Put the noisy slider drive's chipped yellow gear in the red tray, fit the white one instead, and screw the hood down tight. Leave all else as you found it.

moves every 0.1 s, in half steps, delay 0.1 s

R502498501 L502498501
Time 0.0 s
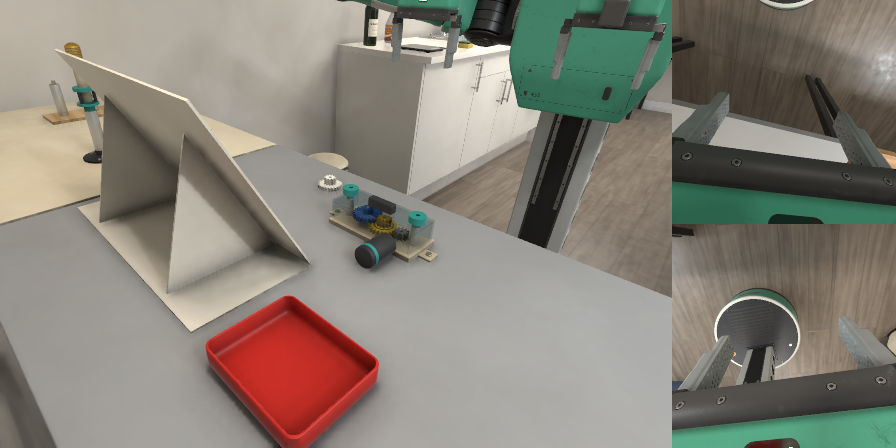C531 R549535474500600500421500561110e508494556 L615534427500600500580500439110e689492373

B503499499
B511497496
B521493491
L497502497 B531490487
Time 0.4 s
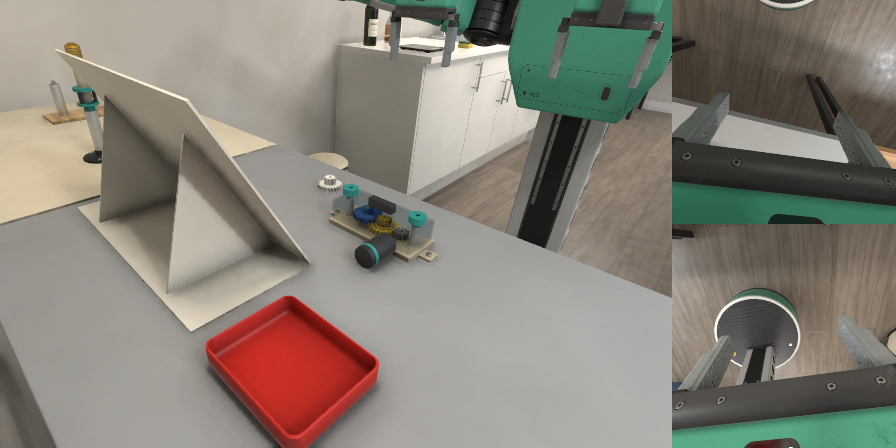C531 R546535474500600500421500562110e505494555 L610533425499600500579501438110e682493370

B540487484
B547485480
B551483478
B554482477
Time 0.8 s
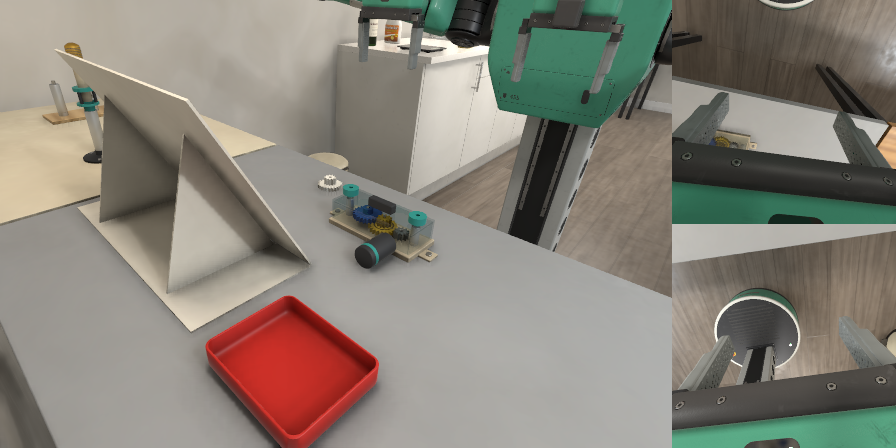C531 R525535468500600501425500566110e490494553 L587534416500600500575500434110e657493358

B555482477
B553482478
R504498501 B549484480
B544486482
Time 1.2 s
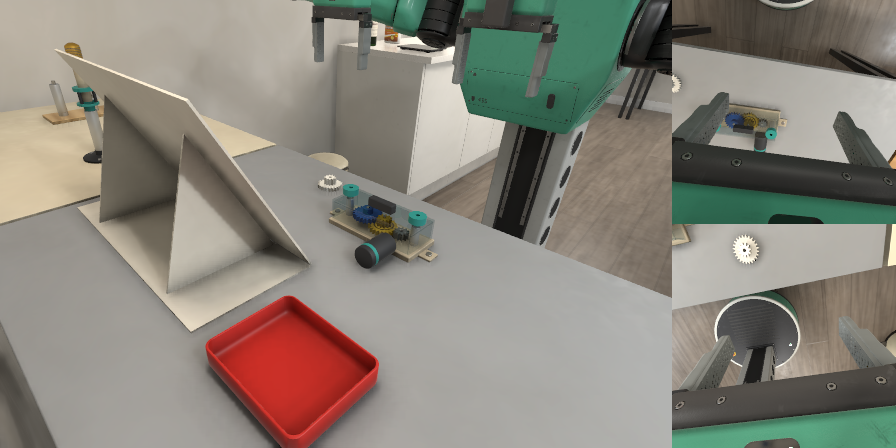C531 R501535465500600500430500571110e472494551 L559534408500600500571500429110e626492345

B536488485
B527491489
B516495493
hold
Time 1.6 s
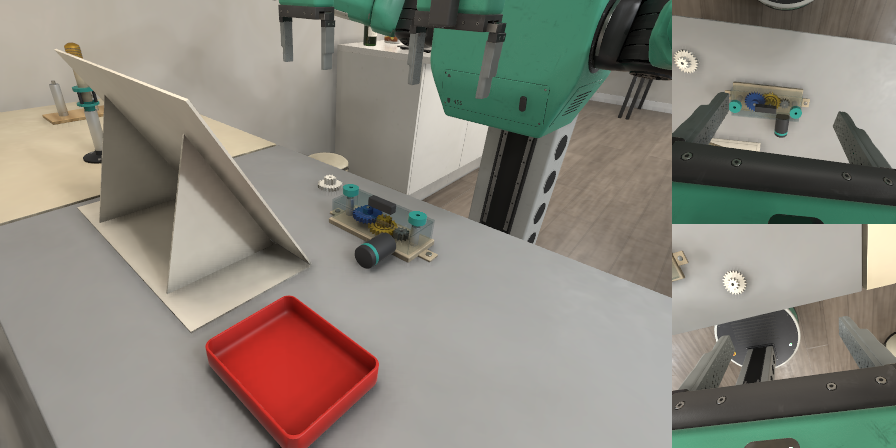C531 R489536463501600500432500574110e463494551 L545534405500600500568500427110e609492339

hold
hold
hold
hold
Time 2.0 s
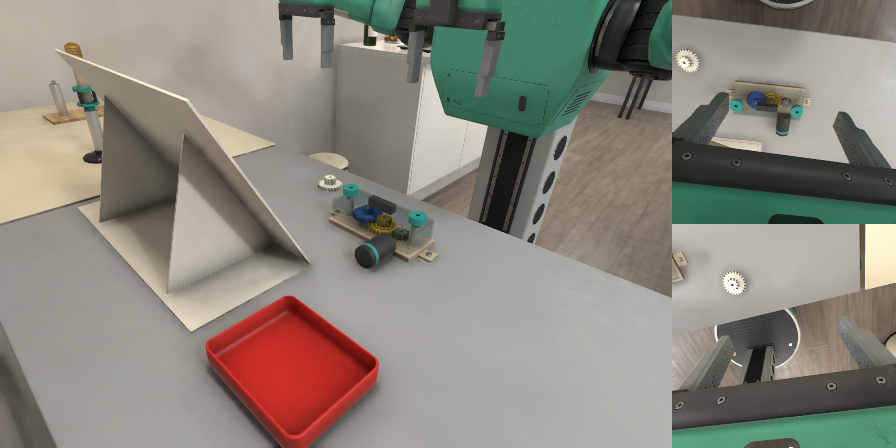C531 R490535464500600500432500574110e463494551 L545533405500600500568500427110e609492339

hold
hold
hold
hold
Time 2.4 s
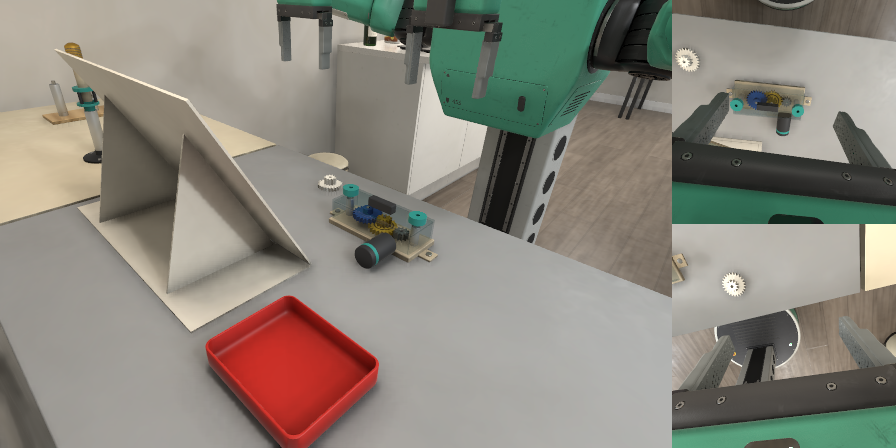C531 R489535463500600500432500574110e463494551 L545533405500600500568500427110e609492339

hold
L496504472500502500460
L489510440500506500460
L485516418500512500460
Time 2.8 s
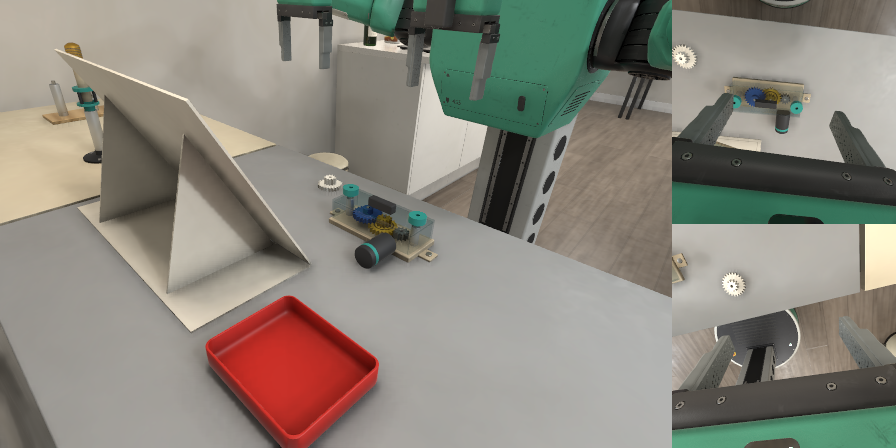C531 R489535464500600500432500574110e463494551 L544535399500600500566500425080e612495338

L483524411500516500470
L487548427500518500500
L490576451499520502500e520542489
L497590476499520502500
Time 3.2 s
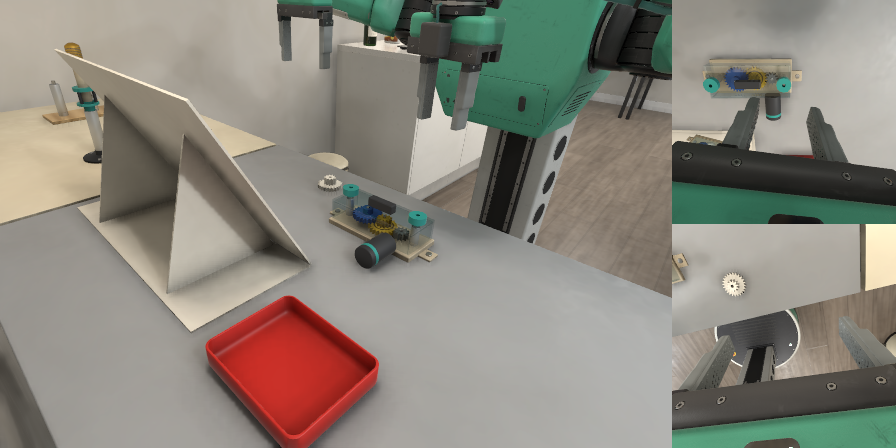C531 R489535463500600500432500574110e463494551 L540546383500600501556500417050e618503334

L502590494499520502500
L503578503500520500500
L501556502500518500500
L502530501
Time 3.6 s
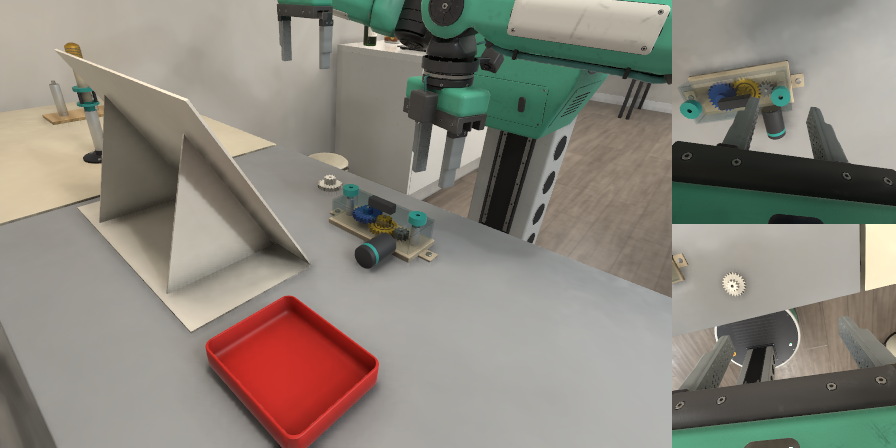C531 R489535463500600500432500574110e463494551 L540563382500600501543500410050e619513334

L504508501499504502500
hold
hold
hold
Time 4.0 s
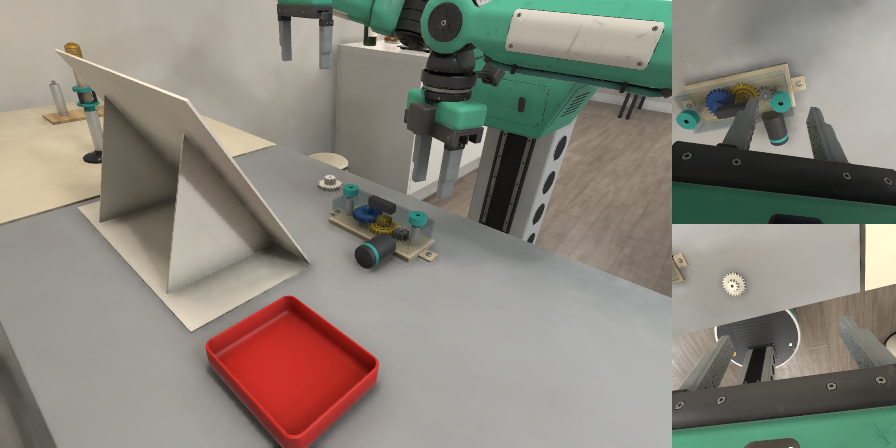C531 R489535463500600500432500574110e463494551 L540564382500600500541500409050e619513333

hold
hold
L502496501
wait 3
L492510498500500500488
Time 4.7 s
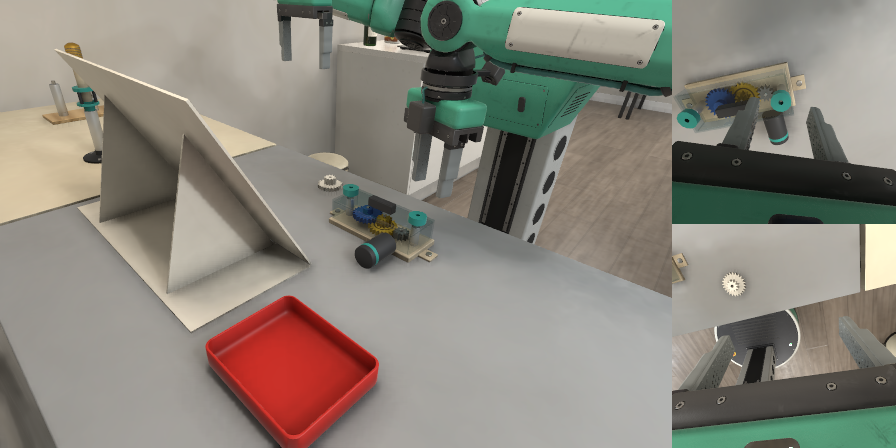C531 R489535463500600500432500574110e463494551 L540564382500600500541500409050e619513333

L483522495
L487534496
L494542498
L499544502
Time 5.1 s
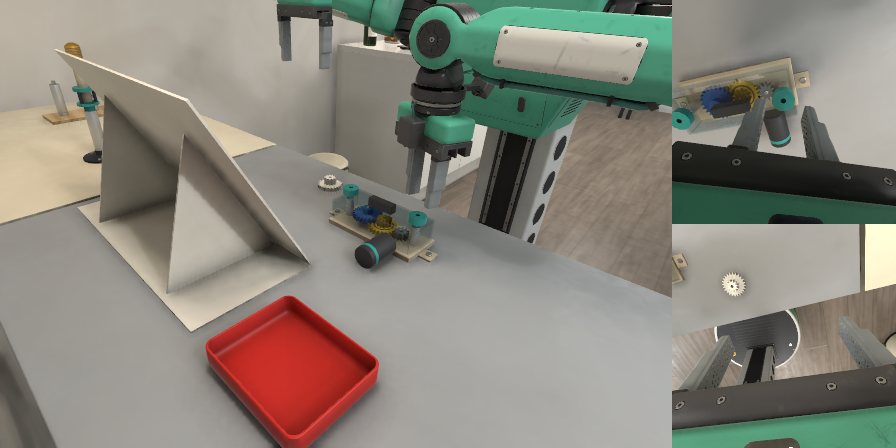C531 R489535463500600500432500574110e463494551 L537571381500600500541500409038e617517334

L501538502
L502528501
L502516501
L502508501
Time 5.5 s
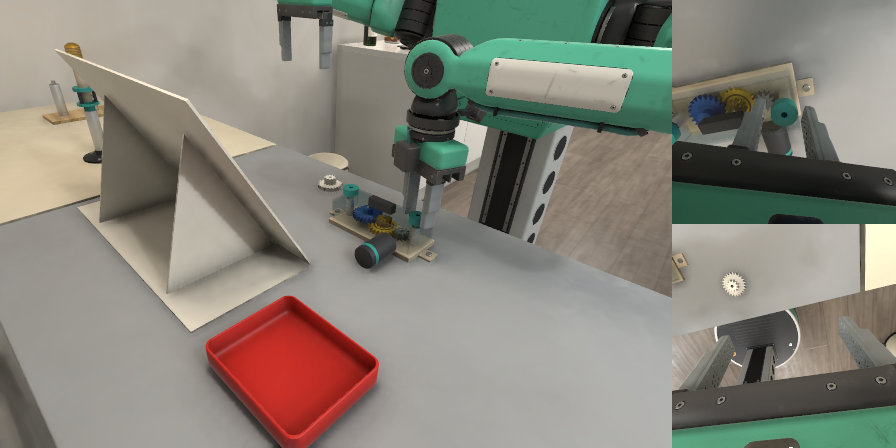C531 R489535463500600500432500574110e463494551 L537578381500600500541500409038e617520334

hold
hold
L502498501500500500462
hold
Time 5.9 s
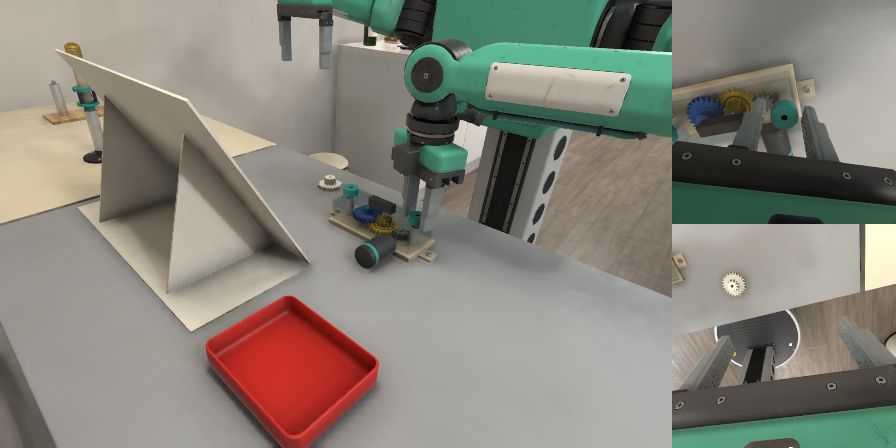C531 R489535463500600500432500574110e463494551 L537578381500600500541500409032e617521334

hold
hold
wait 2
L502498501500454500500
L502498501500408500500e498500501
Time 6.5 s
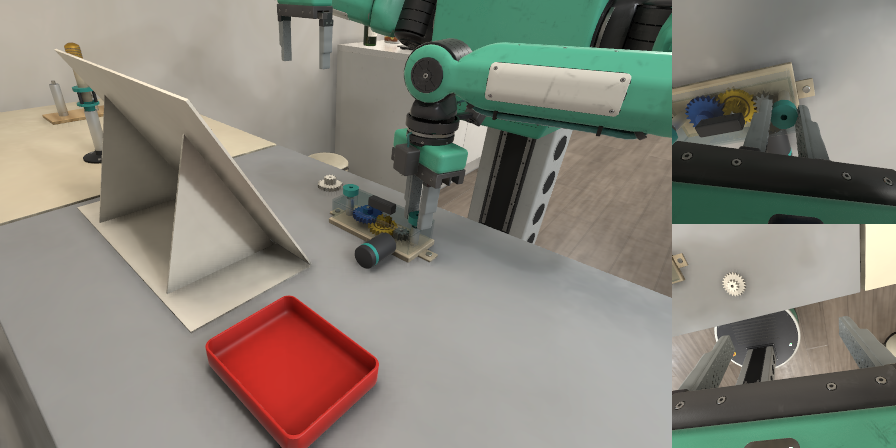C531 R489535463500600500432500574110e463494551 L537578381500600500553500415025e617521334

L502498501500390500500
L502498501500390500500
L502498501500390500500
L502498501500392500500
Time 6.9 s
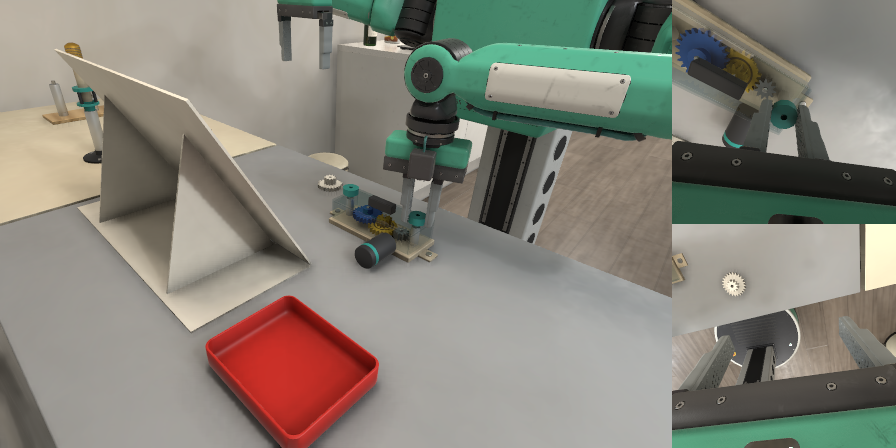C531 R489535463500600500432500574110e463494551 L537578381500600500598500482025e617522334

L504498501501392498500e498502501
L504498501501390498500
L504498501501390498500
L504498501501390498500
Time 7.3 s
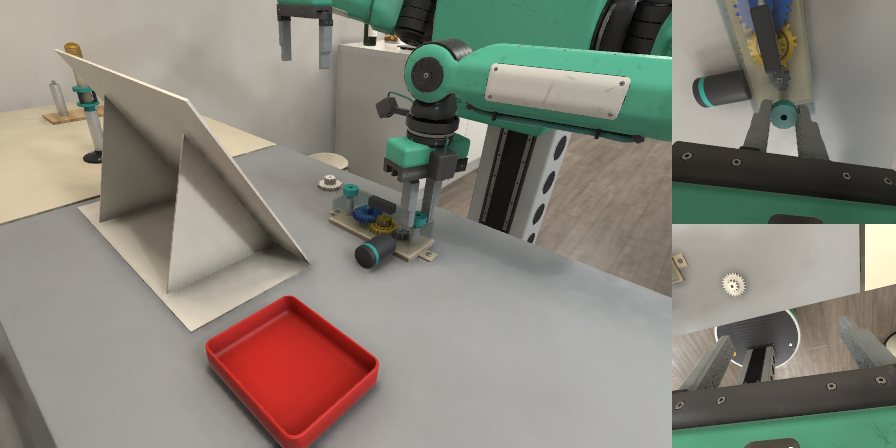C531 R489535463500600500432500574110e463493551 L537578381500600500579500561025e617523334

L504498501501390498500e496500501
L504498501501390498500
L504498501501392498500
L504498501501392498500
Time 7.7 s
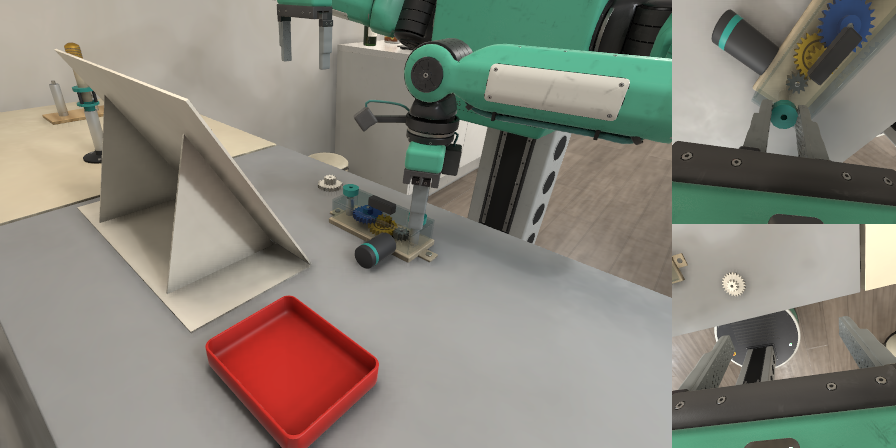C531 R489535463500600500432500574110e463494551 L537578381500600500509500600025e617523334

L504498501501390498500
L504498501500390500500
L503498503500390500500
L503498503500390500500e498504501
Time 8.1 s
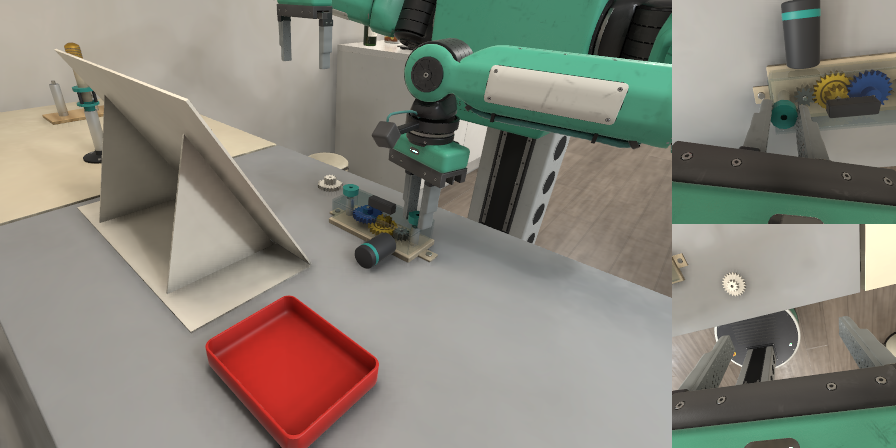C531 R489535463500600500432500574110e463494551 L537578381500600500432500574025e617525334

L503498503502390501500
L503498503502390501500
L503498503500390500500
L503496503500390500500
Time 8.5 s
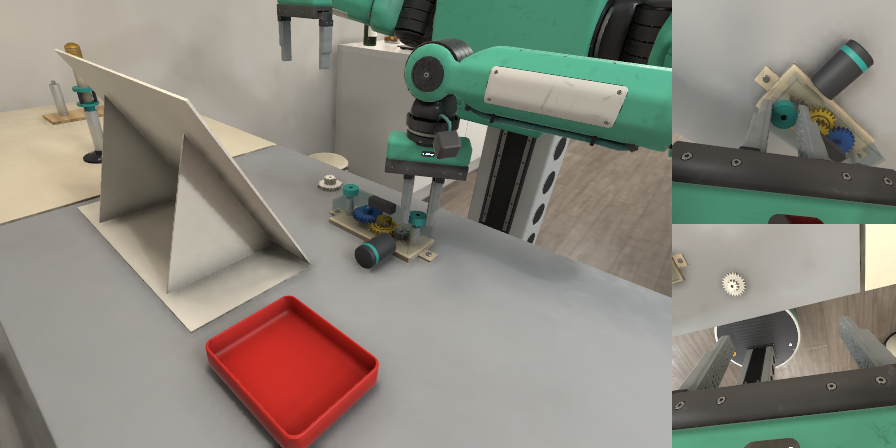C531 R489535463500600500432500574110e463494551 L537578381500600499400500499025e617527335

L503498503502390501500e498502501
L503498503502398501500
L503498503500436500500
hold
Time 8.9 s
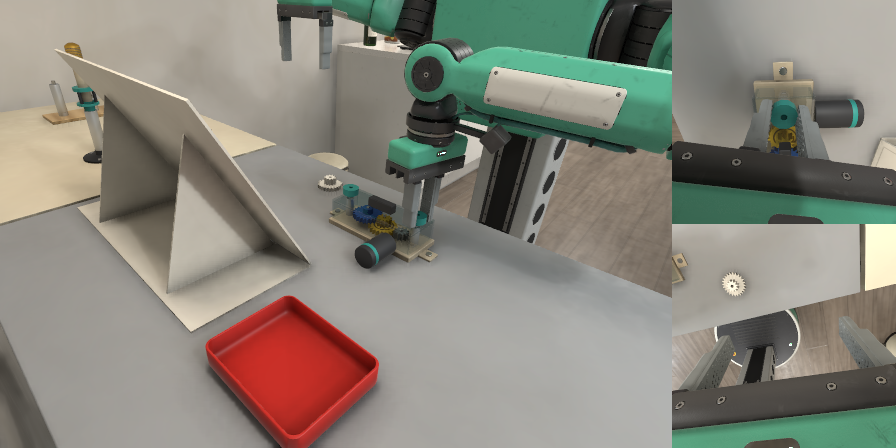C531 R489535463500600500432500574110e463494551 L537578381500600499423500436025e617527335

hold
hold
L501498502502500501512
hold
hold
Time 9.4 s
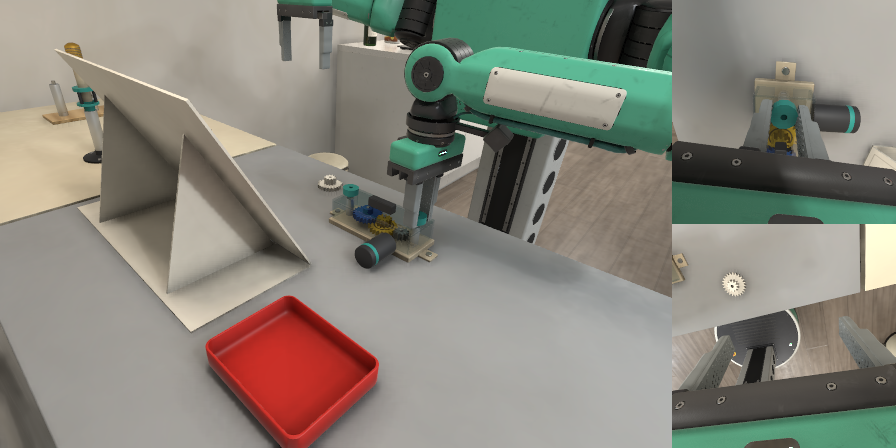C531 R489535463500600500432500574110e463494551 L537578381500600500425500434037e617528335

L502498501
L502498501500526500500
L502498501500572500500
L502498501500602500500
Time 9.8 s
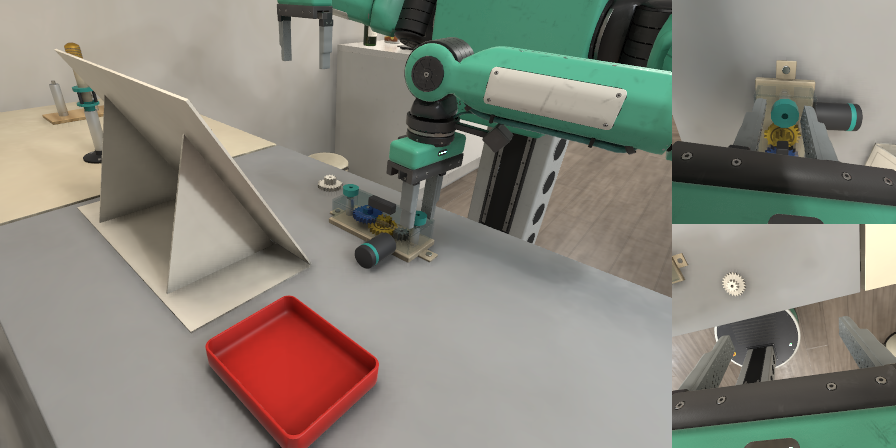C531 R489535463500600500432500574110e463494551 L537578381500600500415500447037e617527335

L502498501499610502500
L502498501499610502500
L502498499500612500500e498488499
L502498501500612500500
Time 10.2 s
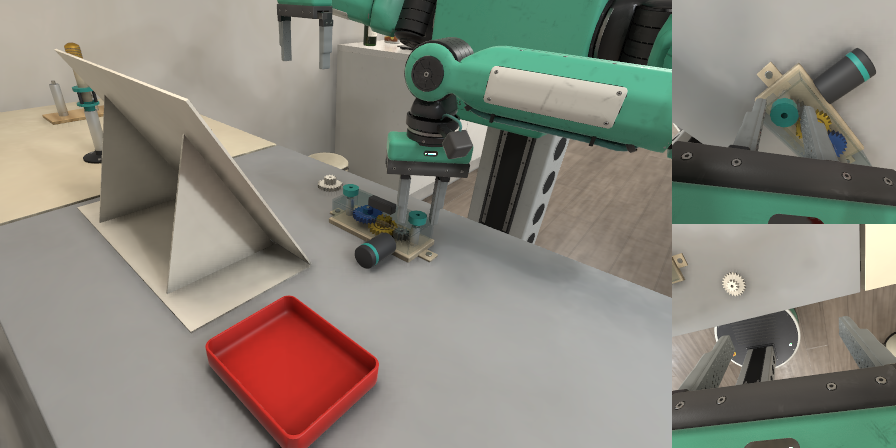C531 R489535463500600500432500574110e463494551 L537578381500600500404500527037e617526334

L502498501499612502500
L504500501500610500500
L502500501500610500500
L502498501500612500500
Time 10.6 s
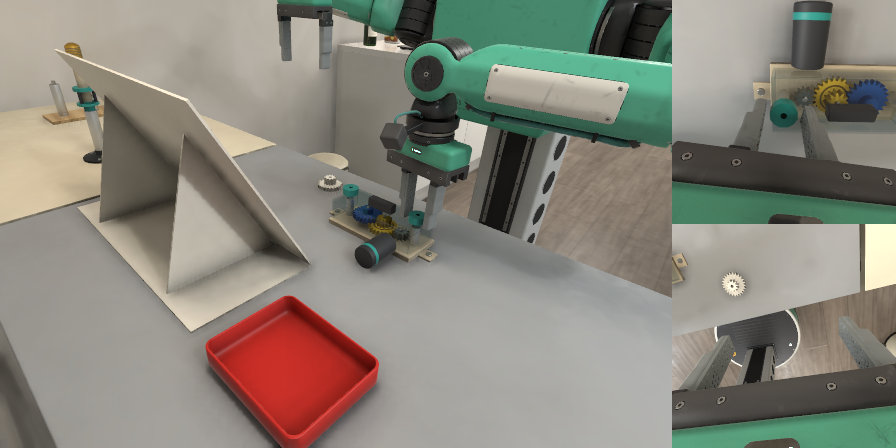C531 R489535463500600500432500574110e463494551 L537578381500600500456500590037e617525334

L502498499500612500500e501490498
L502498501502612501500
L502498501502610501500
L502498501499610502500
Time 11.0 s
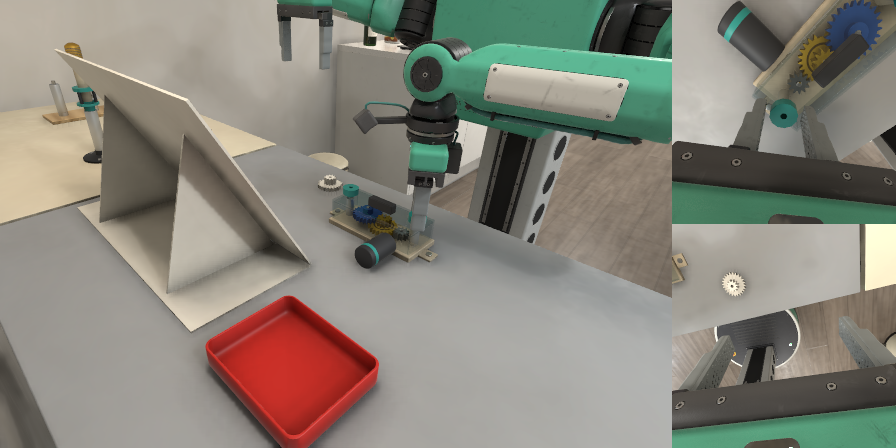C531 R489535463500600500432500574110e463494551 L537578381501600500539500592037e617523334

L502498501499610502500
L502498501500612500500e501488498
L502500499500612500500
L502498501500612500500
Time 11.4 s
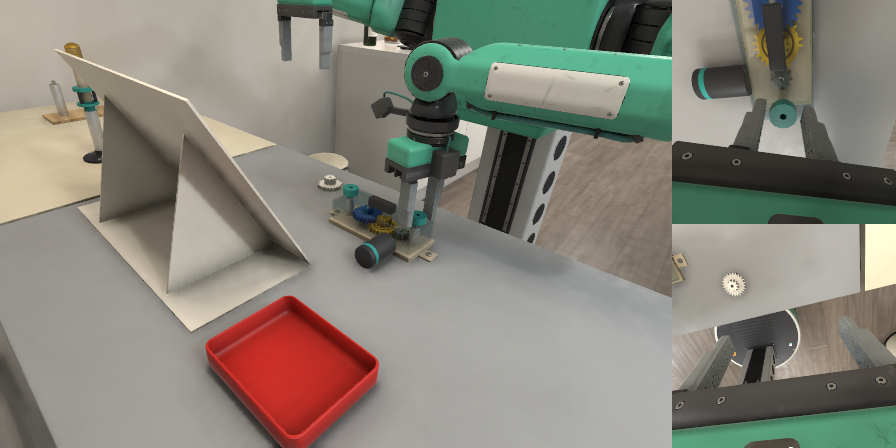C531 R489535463500600500432500574110e463494551 L537578381500600500594500533037e617521334

L504498501500612500500
L502498501500612500500
L502498501500610500500
L502498501500612500500
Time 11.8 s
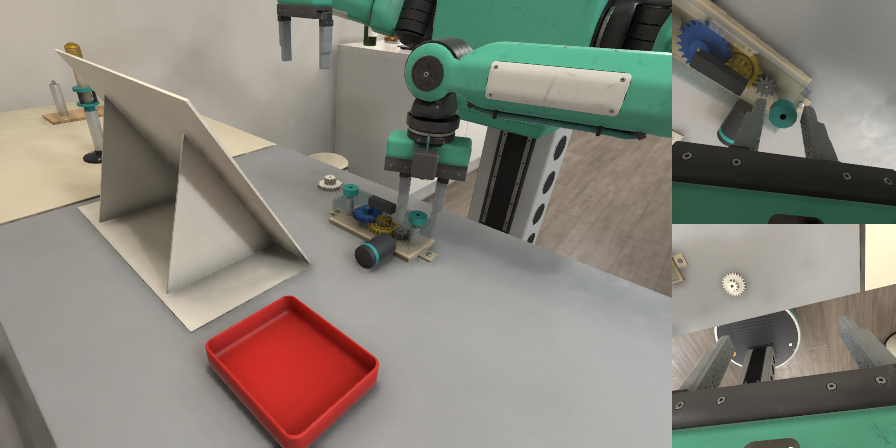C531 R489535463500600500432500574110e463494551 L537578381500600500587500451037e617521334

L502500501500612500500e498490499
L502500501500612500500
L502496501500610500500
L502496499500586500500
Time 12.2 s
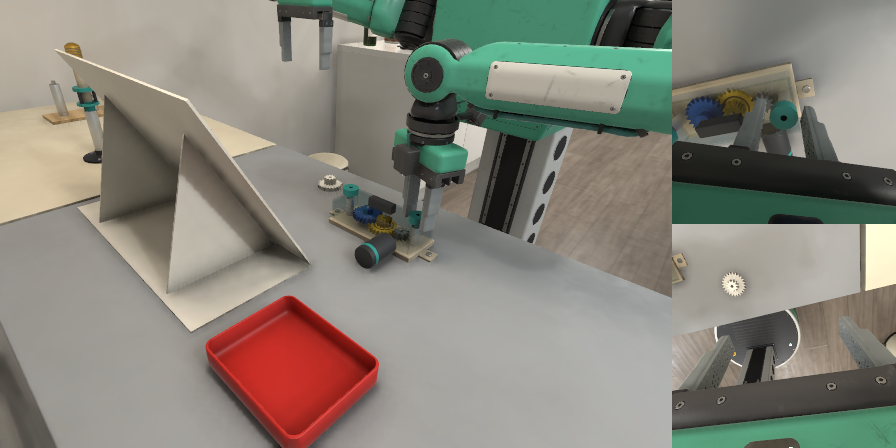C531 R489535463500600500432500574110e463495551 L537578381500600500521500402037e617519334

L504500499500540500500
L502500501500510500463
hold
hold
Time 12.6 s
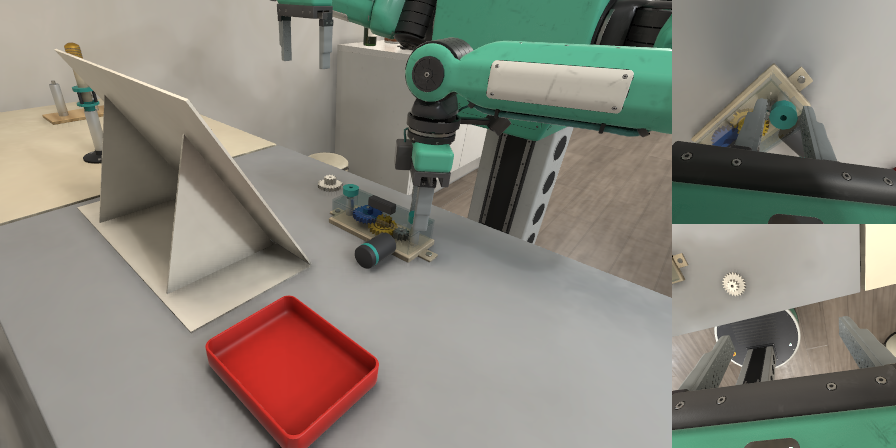C531 R489535463500600500432500574110e463495551 L537578381500600500492500400025e617520334

hold
L502498501500474500500
L502498501500430500500
L502498501500398500500
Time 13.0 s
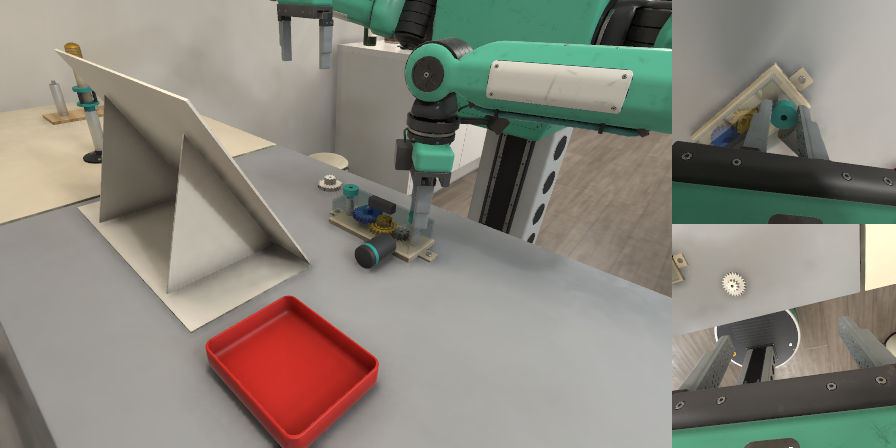C531 R489535463500600500432500574110e463495551 L537578381500600500507500400025e617520334

L502498501500388500500e498500501
L502496501500390500500
L502496499500390500500
L502496499500388500500
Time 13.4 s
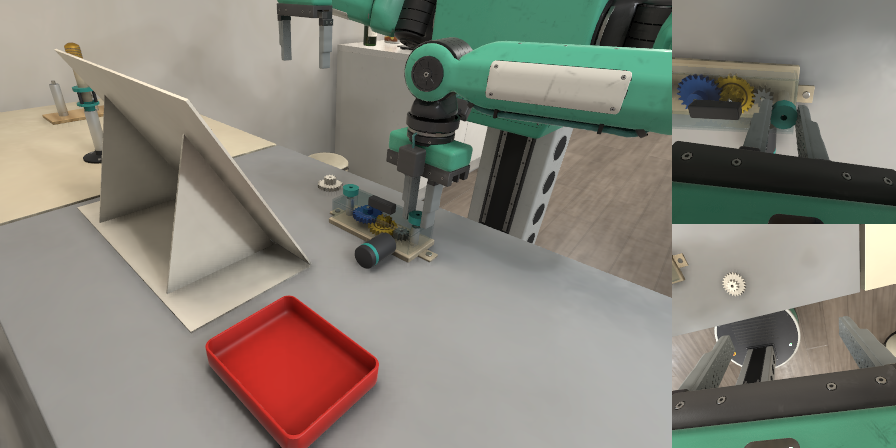C531 R489535463500600500432500574110e463494551 L537578381500600500578500438025e617521334

L502496499500388500500
L502496499500388500500
L502496499500388500500e498500501
L502494499501388498500
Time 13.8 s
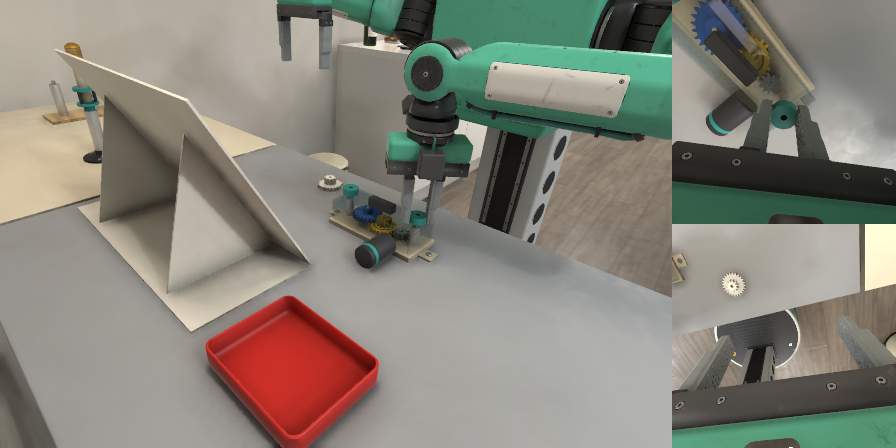C531 R489535463500600500432500574110e463494551 L537578381500600500598500518025e617522334

L504494499501388498500
L504494499500388500500
L504494499500388500500
L504494499500388500500e500500500
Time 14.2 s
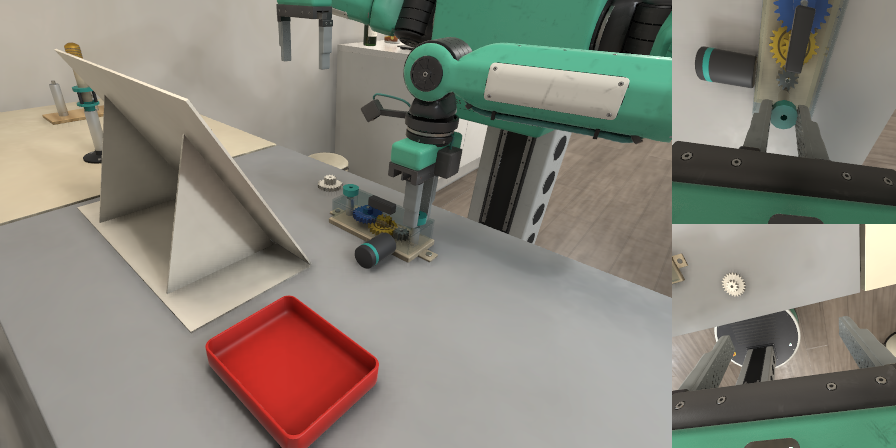C531 R489535463500600500432500574110e463494551 L537578381500600500552500586025e617523334

L506494500501390498500
L506492500501388498500
L506492502501388498500
L506492502501390498500
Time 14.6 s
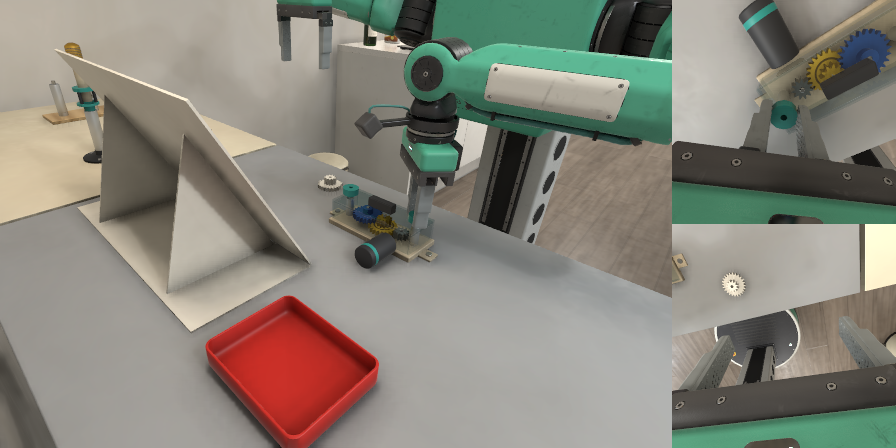C531 R489535463500600500432500574110e463494551 L537578381500600500470500595025e617524334

L506492502501388498500e498498499
L506492502501388498500
L506492502500390500500
L503490503500390500500
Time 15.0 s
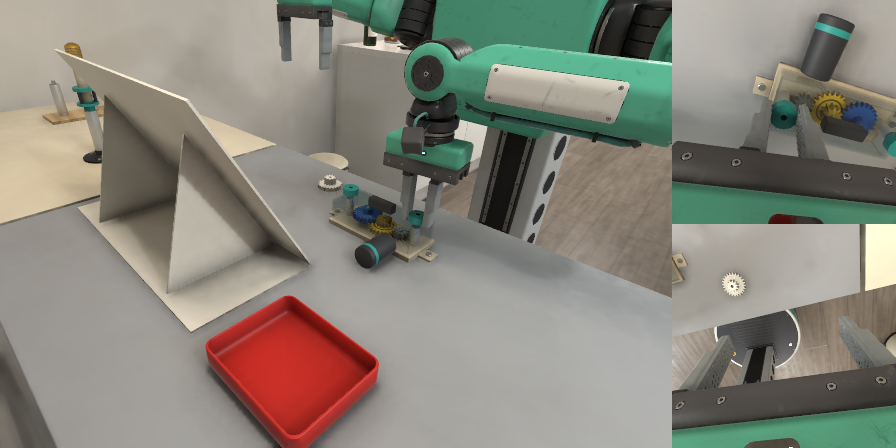C531 R489535463500600500432500574110e463494551 L537578381500600500409500541025e617525334

L503490503500388500500
L503490503500390500500
L503490503502390501500e498498501
L503490503502414501500e500498500
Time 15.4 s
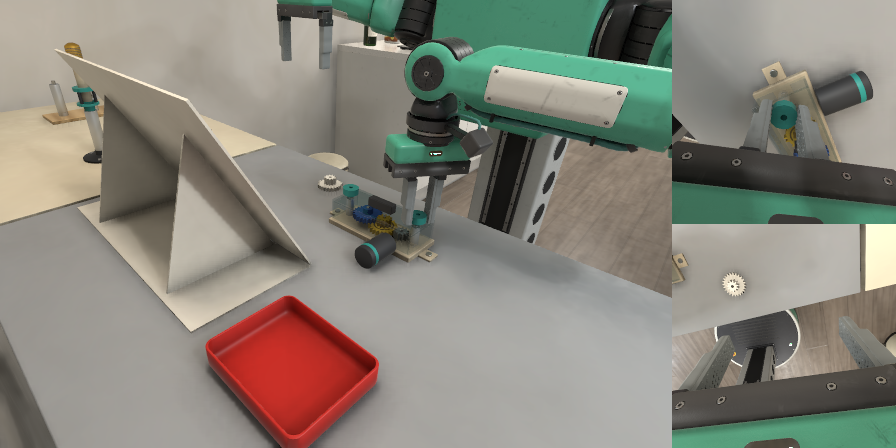C531 R489535463500600500432500574110e463494551 L537578381500600499409500459025e617526334

L501490502500458500500
hold
L501490502
hold
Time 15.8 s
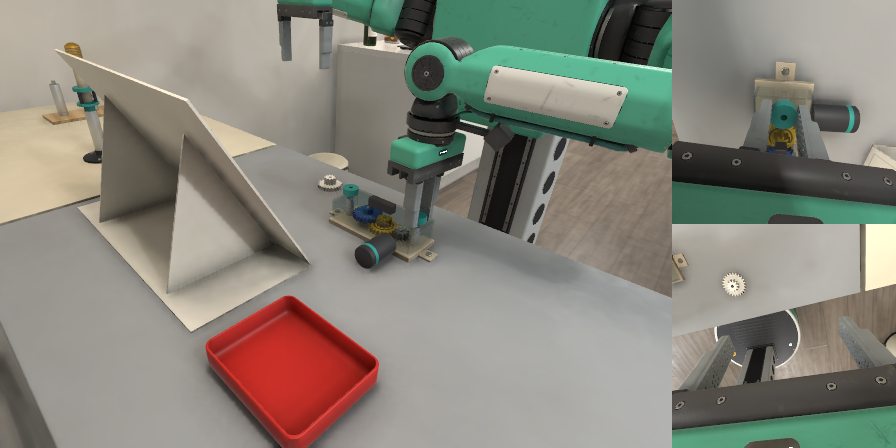C531 R489535463500600500432500574110e463494551 L537578381500600499424500435025e617527335

L501490502502500501512
hold
L501492502500500500500
L504500501
L502500499500526500500
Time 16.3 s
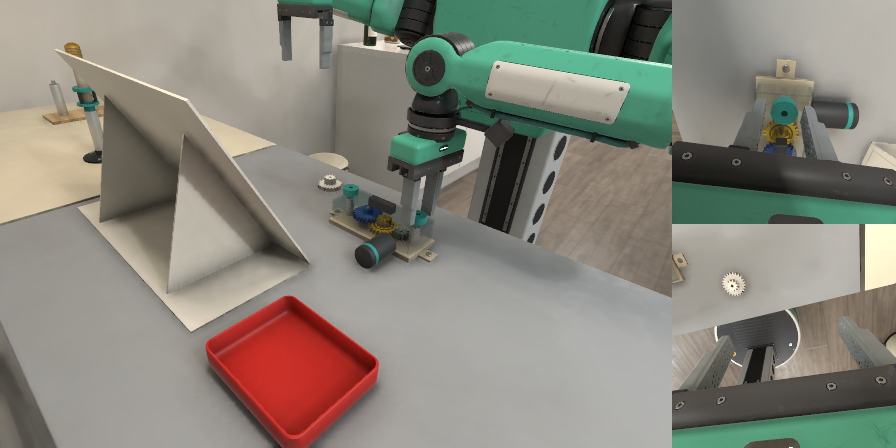C531 R489535464500600500432500574110e463494551 L537577381500600500424500435037e617526335

L502500499500570500500
L504500501500600500500
L504500501500610500500
L502500501500612500500
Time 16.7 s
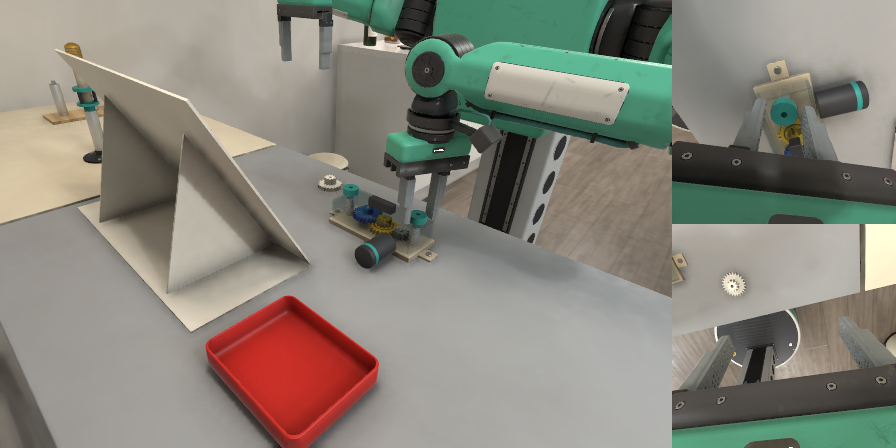C531 R489535463500600500432500574110e463494551 L537577381500600500401500485037e617526334

L502498501500612500500e498490499
L502498501500612500500
L502498501500610500500
L502500501502610501500
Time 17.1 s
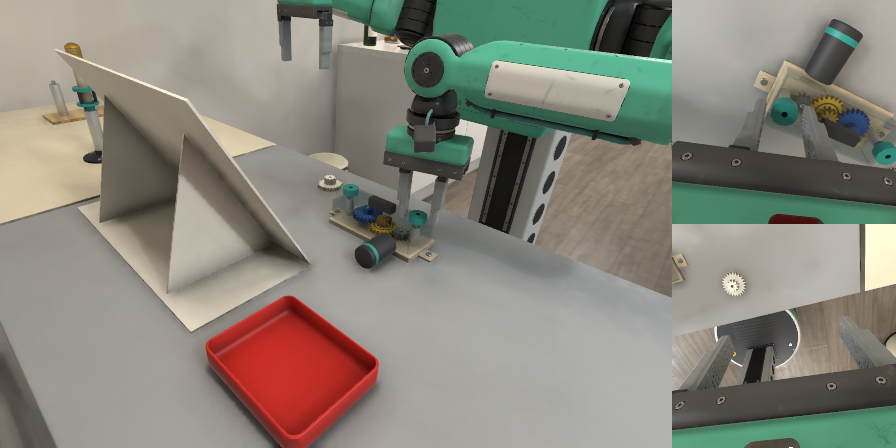C531 R489535463500600500432500574110e463494551 L537577381500600500423500564037e617524334

L502500501501610502500
L502500499499612502500e502492499
L502498501500612500500
L502498501500612500500
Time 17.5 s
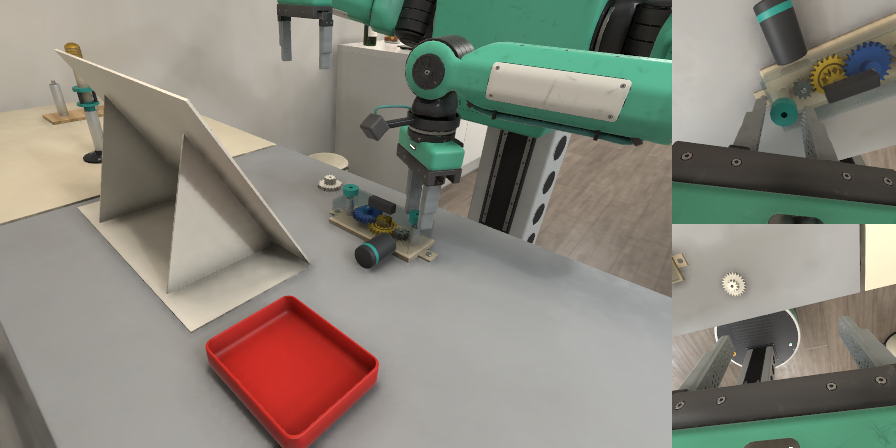C531 R489535463500600500432500574110e463494551 L537577381500600500496500600037e617523334

L502500501500612500500
L502498501500612500500
L502498501502610501500
L502500501502612501500e501490498
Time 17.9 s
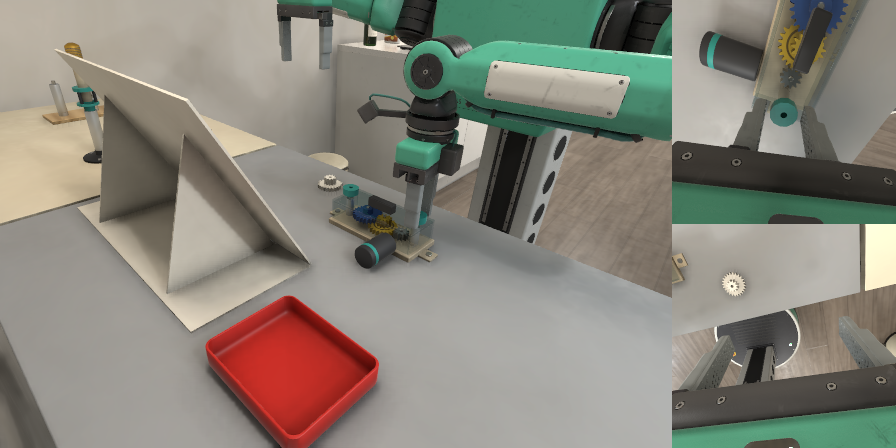C531 R489535463500600500432500574110e463494551 L537577381501600500572500569037e617522334

L502500499499612502500
L502498501500612500500
L502498501500610500500
L504500501500610500500
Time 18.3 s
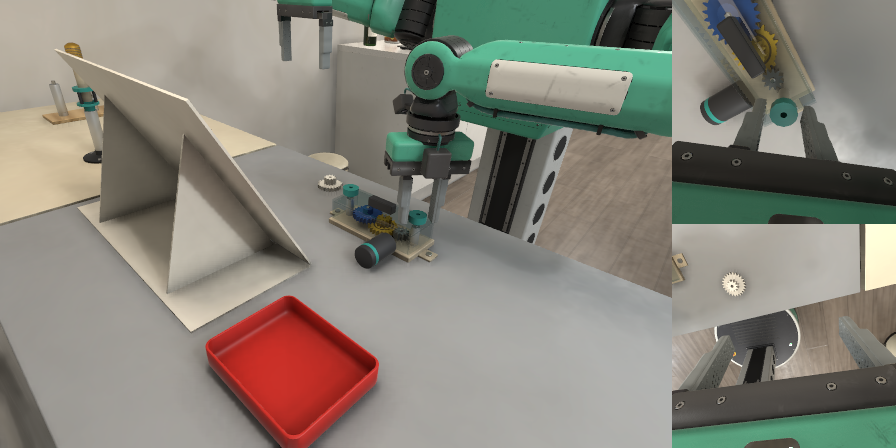C531 R489535463500600500432500574110e463494551 L537577381500600500600500491037e617521334

L504500501500610500500
L502500501500612500500e498494501
L502500501500612500500
L502500501500612500500
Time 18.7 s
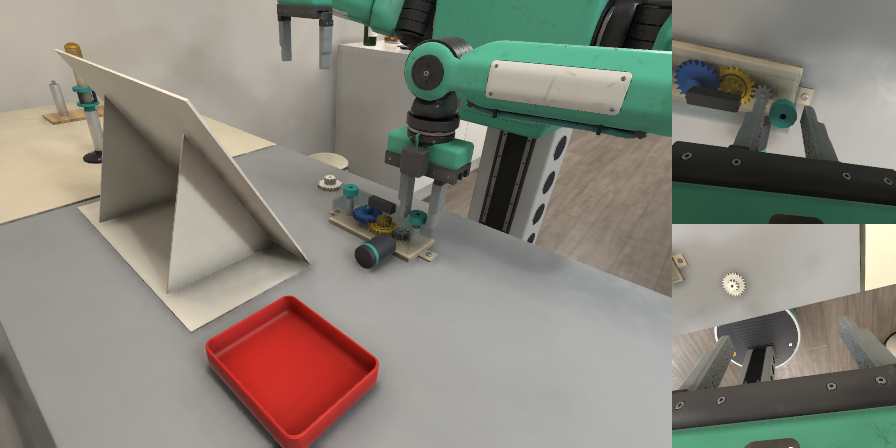C531 R489535463500600500432500574110e463493551 L537577381500600500560500420037e617520334

L502500501500612500500
L500496500500586500500
L502498501500540500500
L502498501500510500463
